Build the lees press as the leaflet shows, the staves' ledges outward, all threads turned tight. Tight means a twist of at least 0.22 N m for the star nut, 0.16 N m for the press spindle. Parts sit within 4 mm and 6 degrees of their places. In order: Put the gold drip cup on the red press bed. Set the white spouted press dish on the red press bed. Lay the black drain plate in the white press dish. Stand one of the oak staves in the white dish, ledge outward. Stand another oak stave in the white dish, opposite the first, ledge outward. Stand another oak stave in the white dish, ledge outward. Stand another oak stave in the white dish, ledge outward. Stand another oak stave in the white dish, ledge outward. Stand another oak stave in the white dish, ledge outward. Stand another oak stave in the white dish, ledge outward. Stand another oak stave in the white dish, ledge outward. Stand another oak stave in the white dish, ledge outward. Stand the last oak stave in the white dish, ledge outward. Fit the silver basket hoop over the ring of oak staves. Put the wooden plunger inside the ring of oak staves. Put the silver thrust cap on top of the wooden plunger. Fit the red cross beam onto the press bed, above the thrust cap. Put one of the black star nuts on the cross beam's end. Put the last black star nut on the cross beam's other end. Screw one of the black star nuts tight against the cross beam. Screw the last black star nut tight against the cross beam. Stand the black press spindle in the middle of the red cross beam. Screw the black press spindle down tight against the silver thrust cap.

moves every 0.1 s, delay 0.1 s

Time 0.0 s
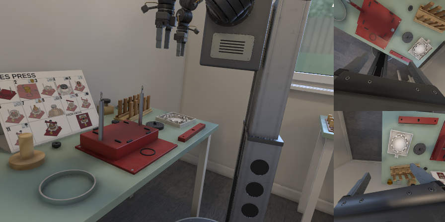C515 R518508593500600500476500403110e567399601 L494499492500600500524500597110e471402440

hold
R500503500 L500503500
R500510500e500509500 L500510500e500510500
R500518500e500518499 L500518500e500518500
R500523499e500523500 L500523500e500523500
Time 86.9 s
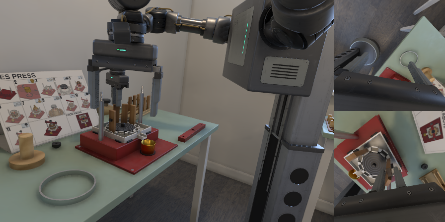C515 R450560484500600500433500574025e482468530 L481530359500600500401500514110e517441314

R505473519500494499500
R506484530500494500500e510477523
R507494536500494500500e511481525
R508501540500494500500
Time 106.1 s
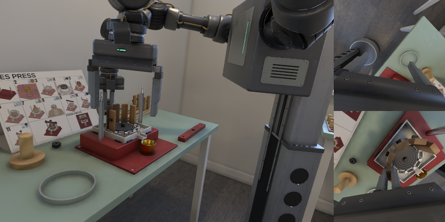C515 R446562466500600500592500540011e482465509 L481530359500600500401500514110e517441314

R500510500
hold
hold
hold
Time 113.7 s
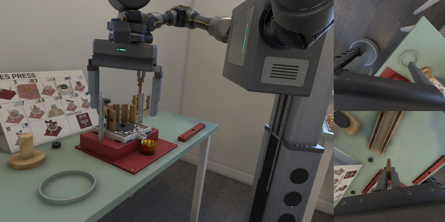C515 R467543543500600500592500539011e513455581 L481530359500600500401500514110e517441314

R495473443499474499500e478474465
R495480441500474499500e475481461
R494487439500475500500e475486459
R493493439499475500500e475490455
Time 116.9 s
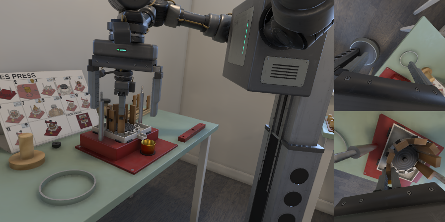C515 R461563457500600500491500600011e482462506 L481530359500600500401500514110e517441314

R500510501
R500506501
hold
hold
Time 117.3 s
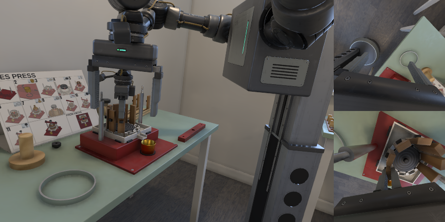C515 R461566457500600500491500600011e482464506 L481530359500600500401500514110e517441314

hold
hold
R500501501
hold
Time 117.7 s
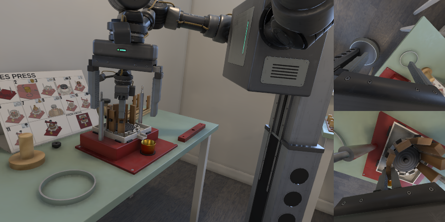C515 R461566457500600500491500600011e482464506 L481530359500600500401500514110e517441314

hold
R500501501500500500514
hold
hold
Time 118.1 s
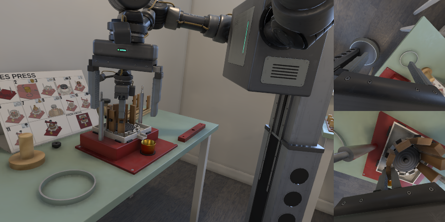C515 R461566457500600500491500600011e482465507 L481530359500600500401500514110e517441314

hold
hold
hold
R500496500
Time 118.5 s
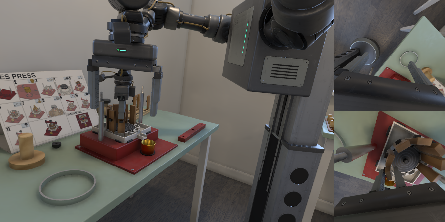C515 R461566457500600500491500600025e482465506 L481530359500600500401500514110e517441314

R500490500
R500483500
R500478501500501500500
R500479507500504500500
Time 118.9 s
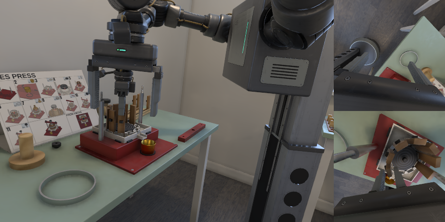C515 R461561457499600500491500600025e482462507 L481530359500600500401500514110e517441314

R500485516500509500500
R500491523500512500500
R500495527500512500500
R500498528500511499500
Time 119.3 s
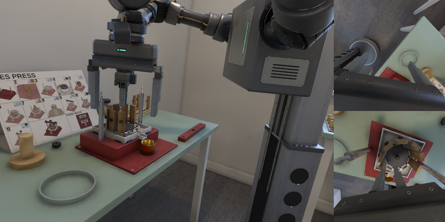C515 R461555465499600500505500600025e483458514 L481530359500600500401500514110e517441314

R500499528500511499500
R500500534500513500500
R499500544500516500500
R499500554500519500500
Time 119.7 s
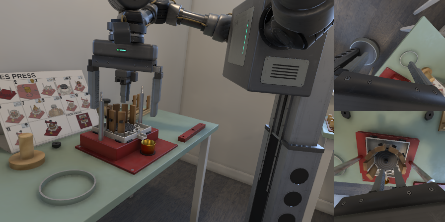C515 R460555478500600500523500597025e483458526 L481530358500600500401500514110e517441314

R499500560500522500500e514499547
R499500562500523500500e517499547
R499500563500524500500e520501548
R499500562500523500500e521502544
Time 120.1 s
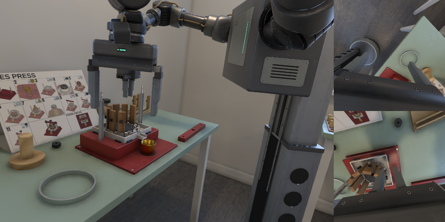C515 R459555504500600500553500585025e489458546 L481530359500600500401500514110e517441314

R500500562501523500500
R499500562501523500500
R499501563500523500500
R499501562500523500500
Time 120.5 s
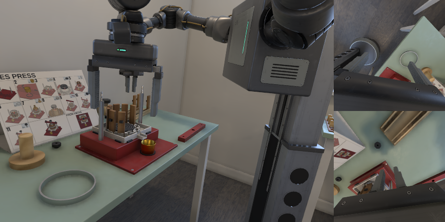C515 R458555530500600500579500562025e498459565 L481530359500600500401500514110e517441314

R499500562500524499500
R499500562501523500500e520502522
R499500562501523500500e518501518
R499500562500523500500e515504515
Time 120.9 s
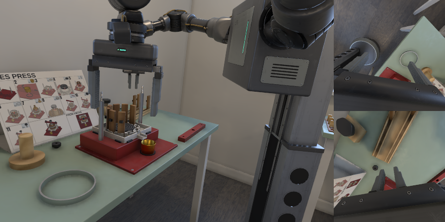C515 R456555557500600500595500531025e507461577 L481530359500600500401500514110e517441314

R499500561500523500500e512505512
R499501560501523500500
R499504554501521500500
R499511545501521500500
